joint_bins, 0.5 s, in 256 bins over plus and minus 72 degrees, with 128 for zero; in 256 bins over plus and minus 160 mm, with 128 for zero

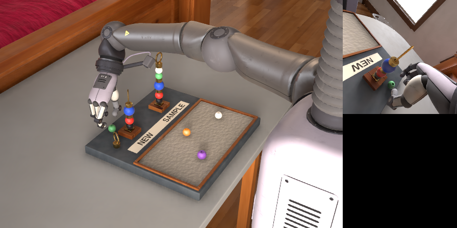R joints 88 26 70 30 144 88 82, 580 -182 48, -9 -1 -100, -14 99 0, 23, tips 14 15 90, 14 64 92, 5 37 62, -8 34 56. Torso joints 625. Base. Camera -45 527 713, 44 -70 -57, -84 -54 1

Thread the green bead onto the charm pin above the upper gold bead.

127 130 132 130 125 126 130 72 128 128 128 128 128 128 128 128 128 128 128 128 127 128 128 128
